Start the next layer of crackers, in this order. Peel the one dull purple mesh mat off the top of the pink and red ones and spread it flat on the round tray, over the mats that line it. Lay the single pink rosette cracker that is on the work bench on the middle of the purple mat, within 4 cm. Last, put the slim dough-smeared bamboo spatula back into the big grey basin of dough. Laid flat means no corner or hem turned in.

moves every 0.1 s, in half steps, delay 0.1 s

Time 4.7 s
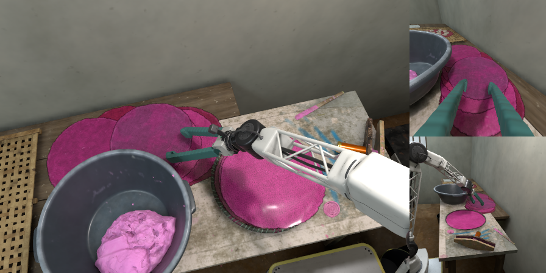C560 R450771393434567534546500589090e590631275

R501512502
R500512500
R500510500
R500510500
R500512500
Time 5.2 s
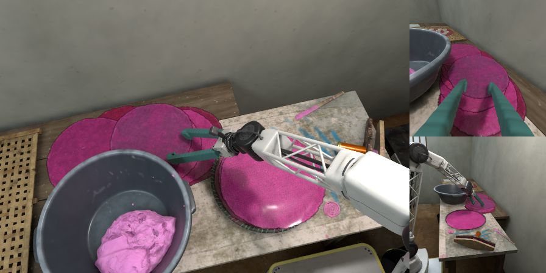C560 R451773393434567534546500589090e589631276

R502510499
R502510499
R500510500
R500510500
R500510500
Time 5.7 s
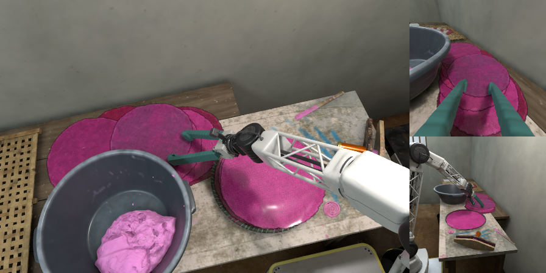C560 R451776393434567534546500589090e587631277

R500510500
R500510500
R500500500
hold
hold
